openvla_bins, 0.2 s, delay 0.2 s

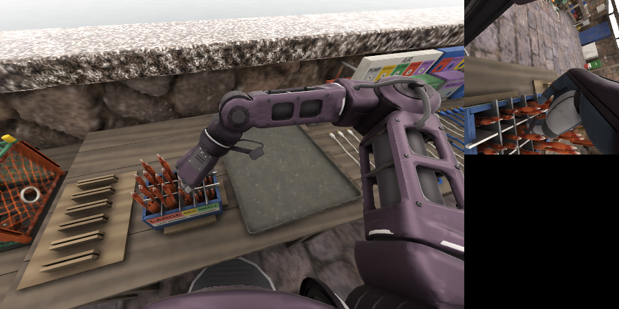R -88 70 376, -27 45 85, -60 61 -51, 15, tips 13 20 104, 13 58 105, 5 37 62, -8 34 55, -18 33 50. Base. Head -1 50. Camera 516, 0 -64 -77

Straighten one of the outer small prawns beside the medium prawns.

128 129 129 128 128 128 50 128 128 128 128 128 128 128 128 128 128 128 128 128 128 128 128 128 128 128 128
